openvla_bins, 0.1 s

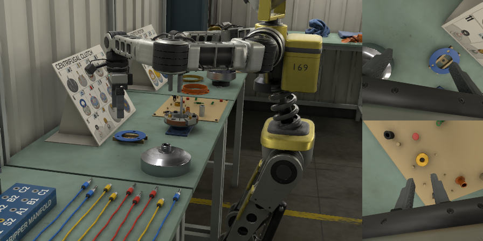R -26 -132 1972, -3 95 31, 88 17 -44, 31. L -197 -37 1474, -3 95 31, -25 -30 92, 110. Base. Camera 560, 3 -95 -31

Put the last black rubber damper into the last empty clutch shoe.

127 126 145 128 120 126 73 128 128 128 128 128 128 254 128 128 128
